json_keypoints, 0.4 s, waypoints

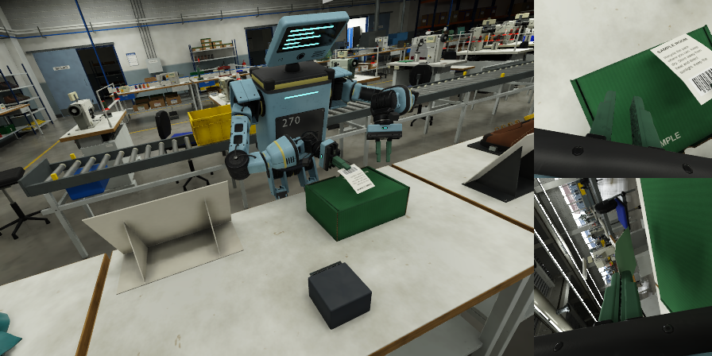R 515 -31 212, 95 19 -24, -25 4 -97, 0. L 546 101 226, 41 -28 -87, -56 -83 0, 20. Base. Camera 1214 -535 636, -85 25 -46, 33 94 -12
{"right": {"points": [400.3, -54.2, 240.2, 517.1, -31.5, 221.3, 512.1, -30.6, 202.0]}, "left": {"points": [497.1, 134.3, 330.4, 534.9, 84.9, 225.9, 557.2, 117.6, 226.0]}, "base": [0.0, 0.0, 0.000]}

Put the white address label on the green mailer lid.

{"right": {"points": [370.2, -19.7, 226.3, 489.2, -6.8, 212.8, 485.1, -6.8, 192.8]}, "left": {"points": [496.8, 134.5, 330.2, 534.8, 84.6, 226.0, 557.2, 117.2, 226.0]}, "base": [0.0, 0.3, 0.000]}
